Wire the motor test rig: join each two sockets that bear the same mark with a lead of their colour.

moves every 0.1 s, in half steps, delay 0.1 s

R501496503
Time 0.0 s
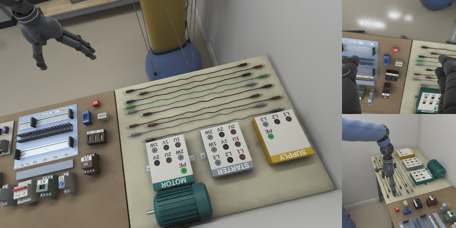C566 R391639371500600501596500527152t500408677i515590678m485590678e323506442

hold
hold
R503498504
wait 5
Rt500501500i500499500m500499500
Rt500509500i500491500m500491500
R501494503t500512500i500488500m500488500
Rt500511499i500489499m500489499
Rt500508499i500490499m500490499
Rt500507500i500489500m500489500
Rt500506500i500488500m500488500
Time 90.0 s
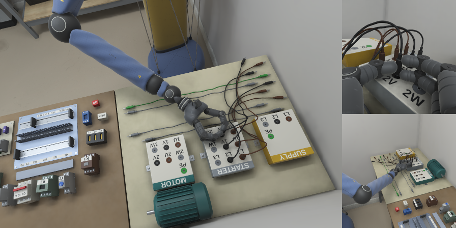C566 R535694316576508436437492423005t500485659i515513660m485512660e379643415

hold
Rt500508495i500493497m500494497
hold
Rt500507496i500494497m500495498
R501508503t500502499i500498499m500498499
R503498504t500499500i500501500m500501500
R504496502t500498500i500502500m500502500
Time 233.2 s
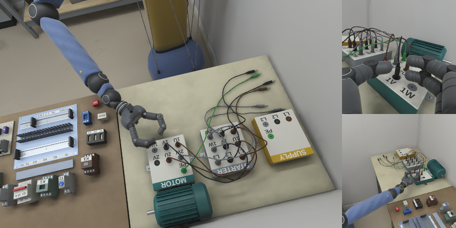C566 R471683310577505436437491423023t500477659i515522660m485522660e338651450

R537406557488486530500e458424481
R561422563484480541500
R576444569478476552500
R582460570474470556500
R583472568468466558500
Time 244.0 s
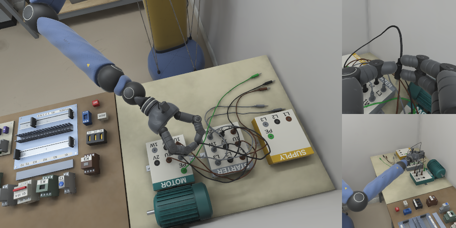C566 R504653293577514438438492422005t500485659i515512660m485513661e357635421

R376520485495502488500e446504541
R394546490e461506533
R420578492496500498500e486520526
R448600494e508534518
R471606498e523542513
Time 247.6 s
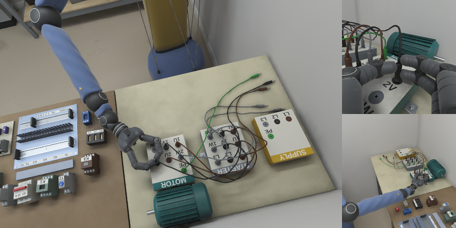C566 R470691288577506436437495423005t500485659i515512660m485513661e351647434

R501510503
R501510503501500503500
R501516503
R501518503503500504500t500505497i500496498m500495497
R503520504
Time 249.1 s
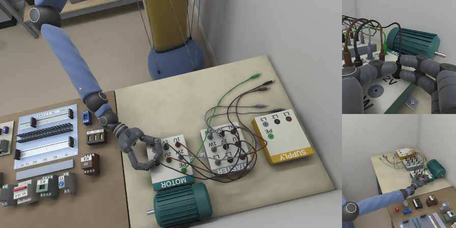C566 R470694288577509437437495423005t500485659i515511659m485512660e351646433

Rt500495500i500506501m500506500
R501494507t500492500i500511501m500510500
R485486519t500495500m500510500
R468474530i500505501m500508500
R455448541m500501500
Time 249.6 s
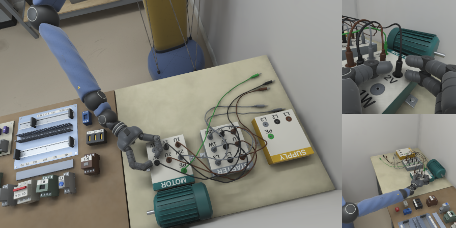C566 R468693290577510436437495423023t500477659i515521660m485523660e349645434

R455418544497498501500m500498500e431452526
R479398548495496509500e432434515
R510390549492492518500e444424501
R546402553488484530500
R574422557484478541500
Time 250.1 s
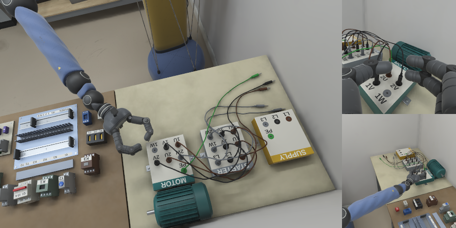C566 R463671301577514438440486421023t500476659i515522660m485522660e332631440

R592442562479474550500
R594456561476470553500
R596470562472464555500e531448444
R597480560467460557500e544450437
R596486557464456558500e554454434
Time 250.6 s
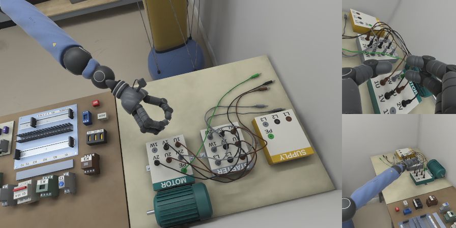C566 R486660317580538453477447418023t500476659i515522660m485522660e333617430

R598492558465454556500e565458431
R595496559465450556500e576458428
R595498559464446553500e586454426
R594500558463442551500e595452427
R594504558463440551500e603450429
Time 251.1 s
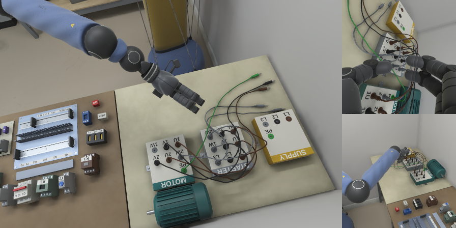C566 R510660332572562470540427445023t500476659i515522660m485522660e350605413

R594506558464438549500e614446430
R593506555466436545500
R592510557469432544500
R592512557470430543500
R592512557471426541500e647434453
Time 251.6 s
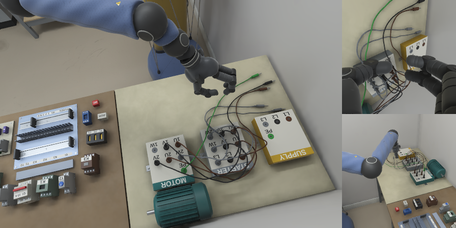C566 R533664347556582485583445507023t500476659i515522660m485522660e379592396

R590516556472426539500
R590516556474424538500
R589520558478422536500
R588522555481420535500
R585528553483420532500e668454505
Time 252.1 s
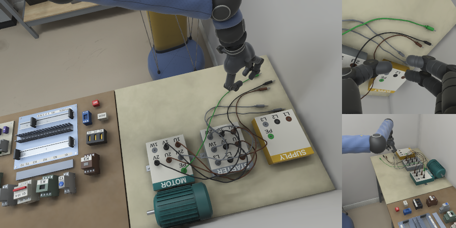C566 R556670361533594496567480571023t500476659i515522660m485522660e418576387

R582534550485422531500e669460515
R576540544487426527500
R574556540491430525500
R567576532494434524500
R556588522494446519500
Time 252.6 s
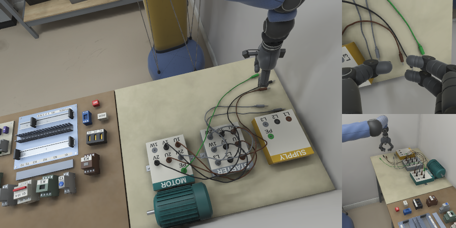C566 R575682372509600500508499600023t500476659i515522660m485522660e460568391

R541592509495464513500
R523582496498480508500
R511564492499492502500
R503538495498498499500
R500514500
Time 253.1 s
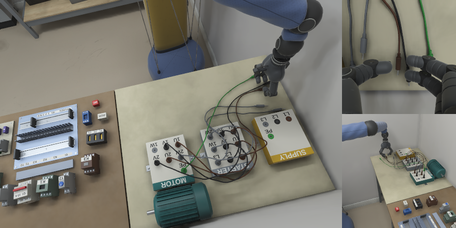C566 R583703372500600500484500599023t500476659i515522660m485522660e485577400

hold
hold
hold
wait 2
R498500504
hold
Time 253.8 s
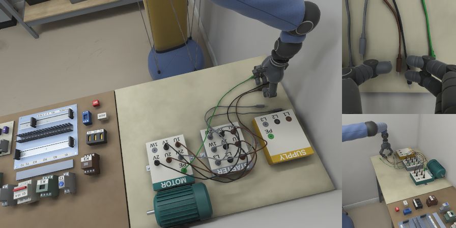C566 R583704372500600500484500599023t500476659i515522660m485522660e485579400

hold
R501500503502500501500t500501499i500499499m500499500
R502508501508498502500
R500518500516498504500t500503498i500498499m500498499
R500524500520500504500t500500499i500500501m500499500
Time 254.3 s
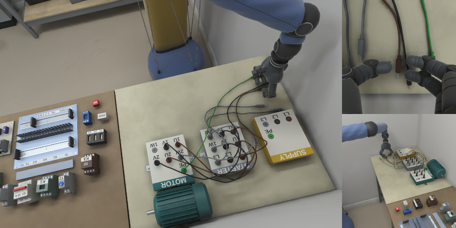C566 R583705372500600502483498599022t500477659i515521660m485521660e486580401

R502524501519500503500t500502500i500499500m500498500
R501520503512500502500t500503499i500497499m500497499
R501512503t500505498i500496498m500496498
R499506497498500499500t500499501i500499500m500500501
R501502489494500499500t500500501i500499500m500499500
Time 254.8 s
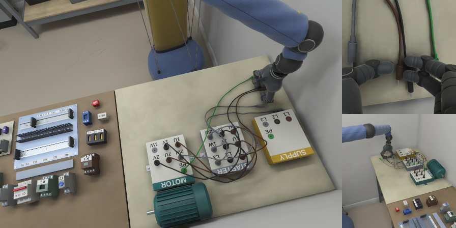C566 R583710372497599516483484597015t500481657i515519659m485518659e494587406

R501500485488500498500t500502500i500498500m500498500
R502502488481500497500t500503499i500497499m500496499e490490490
R502504488479500497500t500503499i500496499m500496499
R504504489483500498500t500503499
R502506492490500497500t500498502i500500502m500503502
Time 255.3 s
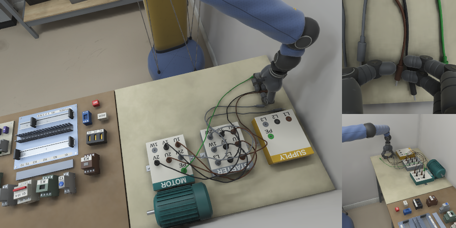C566 R584711368499600504483496598010t500484656i515517658m485515658e491584404

Rt500501503i500503503m500499503
Rt500502502i500502502m500503502
Rt500504501
Rt500501500i500502502m500503501
Rt500501499i500500501m500499501
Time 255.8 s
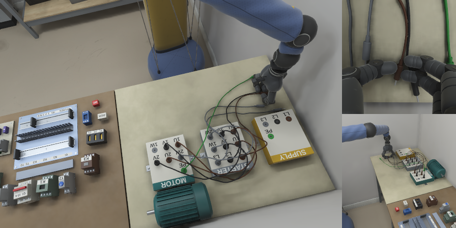C566 R584711367500600500483500598009t500486659i515518658m485515659e489583403

Rt500501498i500499501m500498500
hold
Rm500498500
R499506502
hold
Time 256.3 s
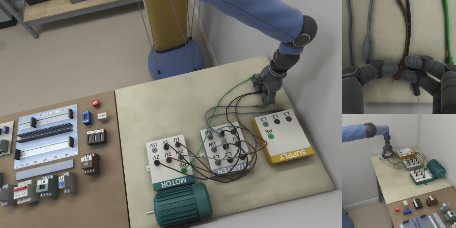C566 R584711367500600500483500598007t500486657i515518658m485514659e489583403

hold
R501498503500500500500
hold
hold
Rt500502499i500499500
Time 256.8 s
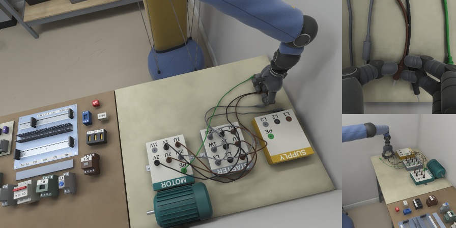C566 R584711367500600501483499598007t500486657i515518659m485514659e489583403

R501496503i500498500m500498500
Rt500503499m500498499
Ri500497500m500497499
R500498504t500504498
Rm500496499
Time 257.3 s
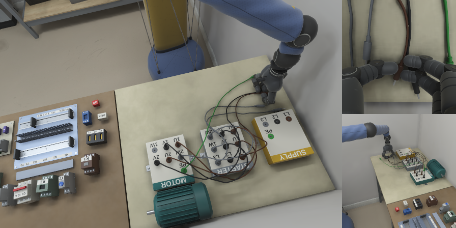C566 R584710367500600501483499599006t500487658i515517659m485514659e489583403

Ri500498499
Rt500501499i500499500m500499500
Rt500495500i500502500m500504500
Rt500491502i500505501m500508501
Rt500490502m500508501
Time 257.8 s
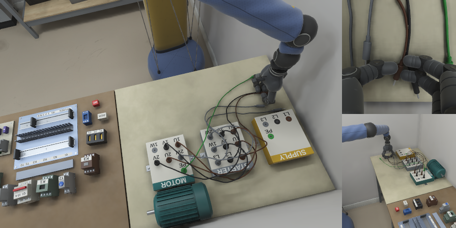C566 R584710367500600501483499598007t500486658i515517659m485514659e489583403

Rt500494501i500505501m500507501
Rm500505500
Ri500503501m500504500
hold
Rm500499500
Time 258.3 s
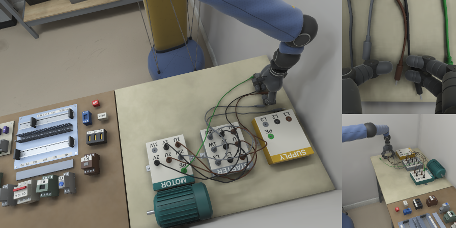C566 R584710367500600501483499598023t500477659i515522660m485523660e489583403

R501498503497500501500
R499488502
R499476502
R499470502i500500501
R500472504i500499500
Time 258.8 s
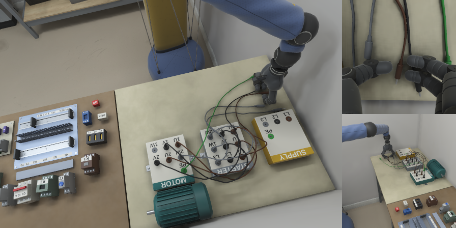C566 R584708366500600500483500598023t500477659i515523660m485522660e488581402

R501476503
R502482501
R501490503
hold
hold
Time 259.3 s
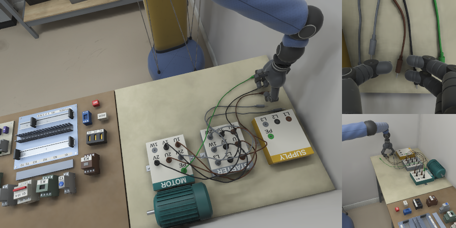C566 R584703367500600499483501598023t500477659i515522660m485522660e487578402

hold
R501504503503506499500
R501512503506510501500t500502499i500498499m500499500
R501520503506514501500t500503500i500496500m500497501
R504524505506514501500t500501499i500499499m500499500
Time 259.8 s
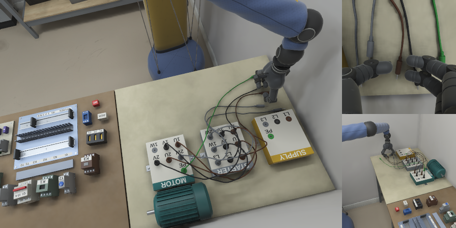C566 R584705367500600503487497599022t500477659i515522660m485522660e488580402

R502524505504510500500t500503499i500497499m500498499
R502520505502506501500t500499500i500499500m500499500
R499512502500504500500t500501499i500498499m500498499
R501510503t500502501i500498501m500498501
Rt500501500i500499500m500499500
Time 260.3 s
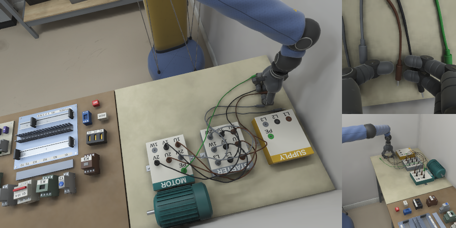C566 R584711367500600505495495600017t500479658i515519659m485519660e491586404

Rt500503499i500498500m500498499
Rt500503498i500497499m500497498
Rt500504498i500496499
R499504502t500503499m500497499
Ri500496500m500498500
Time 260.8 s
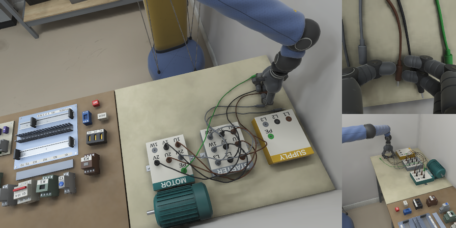C566 R584711367500600506495494600010t500484656i515517658m485516658e491586404

hold
Rt500499501i500498501m500500501
Rt500500501
hold
Ri500498500m500499500
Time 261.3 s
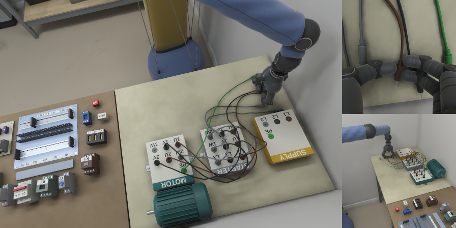C566 R584711367500600506495494600009t500484657i515516658m485515658e491586404

Rt500501500i500497500
Rt500502499m500498500
Rm500499500
Rt500500501i500498501
Rt500500501
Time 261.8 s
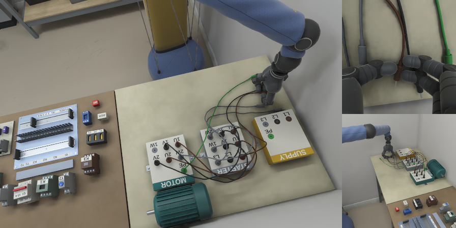C566 R584711367500600506495494600007t500485657i515515658m485514658e491586404

R501498503500500500500
Rt500501500
Ri500498500
Rt500502499i500497500m500499500
Rt500501499i500498500
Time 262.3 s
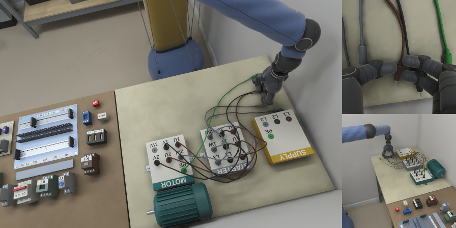C566 R584711367500600506495494600007t500485658i515515659m485514659e491586404

Rt500498500i500501500m500502501
Rt500494501i500505501m500506501
Rt500492501i500507501m500507501
Ri500508501m500507501
Rt500495501i500507502m500505501
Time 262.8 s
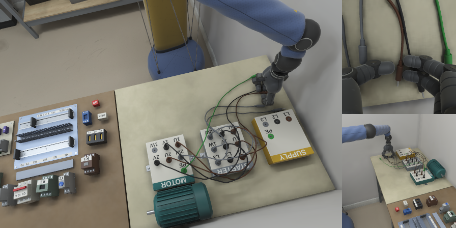C566 R584711367500600506495494600016t500480658i515518659m485519660e491586404

Ri500506501m500502500
Rt500497501i500504501
R499498502i500503501m500499500
R499496502498500499500
R499490502t500499501i500501501
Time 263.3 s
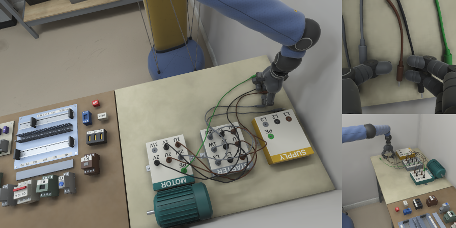C566 R584711367500600506495494600024t500476658i515524660m485522660e491586404

R498480504t500499501i500500501
R498472504t500501500i500499500
R501470503497500501500i500498500
R503474504i500498499
R503478504493500501500t500501500
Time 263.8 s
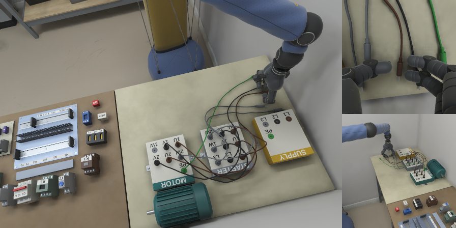C566 R584706367500600504495496600024t500476659i515523661m485521660e489583403

R501486503491500500500
R500492504i500499500
hold
hold
R501510503504500500500t500502500i500498500m500497500
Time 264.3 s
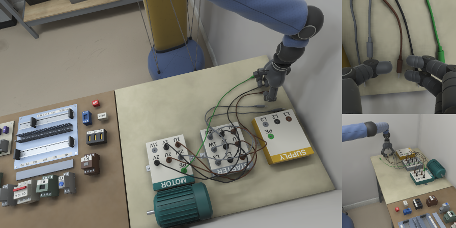C566 R584703367500600500495500600023t500477659i515522660m485521660e487580402

R503522504509502500500t500501500i500499500m500499500
R504530505508502502500t500503498i500498499m500498499
R503530506t500500499i500499500m500499500
R502522505500500500500t500502499i500498499m500498499
R499514502t500502501i500497501m500498501
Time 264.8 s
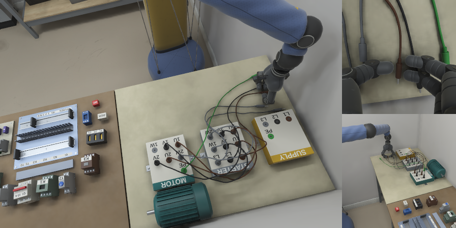C566 R585710368499600505496495600019t500479658i515520660m485519660e491585404

R499506502t500501500i500499500m500499500
R500504504t500503499i500498499m500498499
R500504504t500503499i500497499m500497499
Rt500504499i500496499m500497499
Rt500503499m500497499
